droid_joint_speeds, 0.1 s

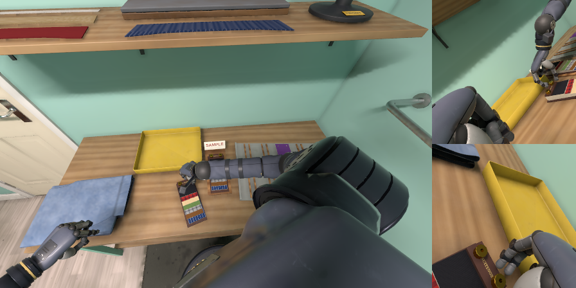R joints 12 39 -50 98 6 -49 50, 462 -196 50, 0 -1 -100, 99 13 0, 31, tips 15 24 124, 24 70 125, 6 70 125, -10 41 64, -21 39 58. L joints 6 47 -25 97 110 -48 -79, 451 176 190, 18 -46 -87, -30 81 -50, 0, tips 21 -44 80, 18 -48 125, 6 -44 75, -10 -40 66, -22 -38 60. Torso joints 871. Base. Head -42 52. Camera 105 -50 796, 46 -41 -79, -67 -74 0

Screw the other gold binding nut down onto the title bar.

[0.86, 0.42, -1.02, -0.32, 1.63, 1.02, -1.84, 0.78, 0.000, 0.000, 0.000, 0.000, -0.009, 0.000, 0.000, 0.000, 0.000, 0.000, 0.000, 0.000, 0.000, 0.000, 0.000, -0.01, 0.00, 0.01, 0.00, 0.01, 0.00, -0.01, 1.00, 0.000, 0.000, 0.000, 0.000, 0.000, 0.000, 0.000, 0.000, 0.000, 0.000, 0.000, 0.000, 0.000, 0.000, 0.000, 0.000, 0.000, 0.000, 0.00, 0.00, 0.00]
